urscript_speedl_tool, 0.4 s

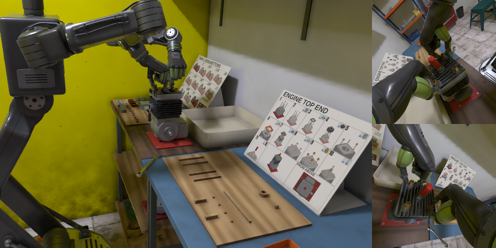R -91 317 1240, 7 100 4, 100 -7 -4, 8, tips 16 31 124, 15 62 126, 6 45 63, -10 42 56, -22 42 51. L -48 322 1333, -4 100 -7, -23 6 97, 7, tips 15 -32 124, 15 -63 126, 7 -45 62, -10 -42 56, -22 -42 51. Base. Camera 559, 2 35 94, 100 -4 0

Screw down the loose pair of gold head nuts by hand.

speedl(in_tool([0.001, 0.001, 0.001, 0.06, 0.13, -1.51]), a=5) # right
rq_move(234) # right
set_thumb([0.000, 0.000, 0.000]) # right
set_index([0.001, 0.002, 0.001]) # right
set_middle([0.000, 0.000, 0.000]) # right
set_ring([0.000, 0.000, 0.000]) # right
set_little([0.000, 0.000, 0.000]) # right
speedl(in_tool([0.003, 0.000, 0.001, 0.06, -0.10, -1.51]), a=5) # left
rq_move(234) # left
set_thumb([0.000, 0.000, 0.000]) # left
set_index([0.001, -0.002, -0.002]) # left
set_middle([0.000, 0.000, 0.005]) # left
set_ring([0.001, -0.001, 0.005]) # left
set_little([-0.001, 0.002, 0.003]) # left
set_base([0.000, 0.000, 0.000])
